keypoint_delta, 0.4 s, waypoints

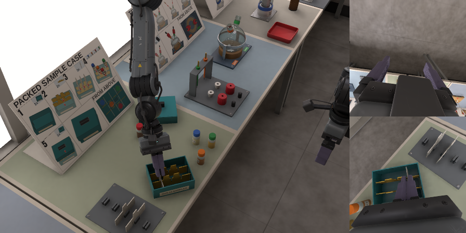R -46 1047 741, 17 80 -57, -96 0 -28, 5. L 429 851 687, -1 100 0, -54 -1 -84, 94. Base. Camera 1112, 0 73 69, 100 0 0

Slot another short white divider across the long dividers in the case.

R500492500522501507478501494 B500500500
